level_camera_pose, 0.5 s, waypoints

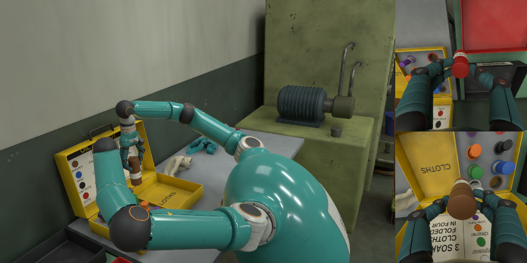R -294 572 1123, 1 100 0, -61 0 -79, 38, tips 0 -27 145, 12 29 147, -12 26 146. L -282 588 796, 0 100 0, -62 0 -79, 25, tips 0 21 145, 12 -20 146, -12 -21 147. Base. Camera 1643, -2 37 93, 100 6 0
R427643531501600500439500421038t500500500i500500500m500500500 L430647449500600500438500421025t500500500i500500500m500500500 B500500500

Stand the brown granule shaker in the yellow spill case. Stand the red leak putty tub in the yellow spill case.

R427643531501600500439500421023t500517495i500486496m500488497 L430647449499600500438500421010t500484494i500513496m500514496 B501518516
